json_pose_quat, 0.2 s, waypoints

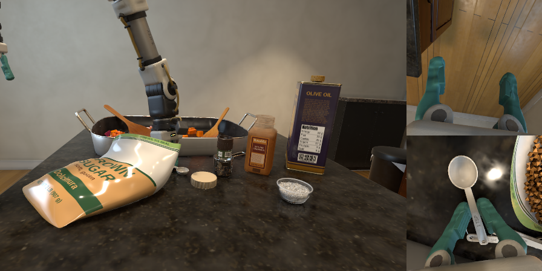R 187 -553 15, -16 -13 -98, -64 77 0, 8. L 400 -51 207, 0 0 -100, 0 100 0, 72. Camera -403 -517 246, 95 -19 -25, -18 -98 6
{"right": {"position": [0.187, -0.553, 0.015], "rotation": [0.099, 0.337, -0.936, 0.034], "gripper": 0.008}, "left": {"position": [0.400, -0.051, 0.207], "rotation": [0.001, 0.000, -1.000, -0.001], "gripper": 0.072}}

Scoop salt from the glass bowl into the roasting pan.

{"right": {"position": [0.187, -0.553, 0.014], "gripper": 0.000}, "left": {"rotation": [0.000, 0.000, -1.000, 0.000]}}
